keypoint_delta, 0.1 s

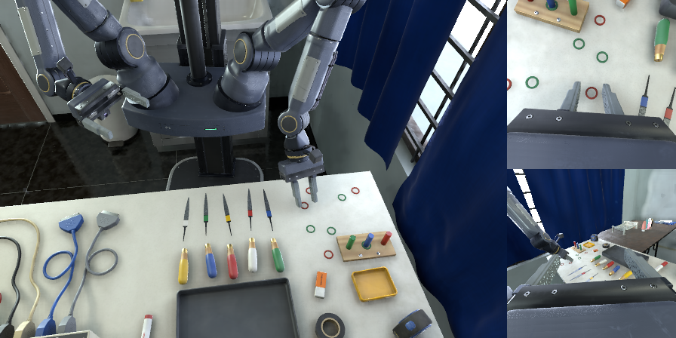R -291 536 603, 86 7 -51, -51 2 -86, 110. L 147 786 547, 19 83 -52, -94 0 -34, 36. Camera 1616, 0 77 64, 100 0 0

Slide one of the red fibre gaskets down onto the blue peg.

R500500500500500500500500500 L499505499508499503493499498
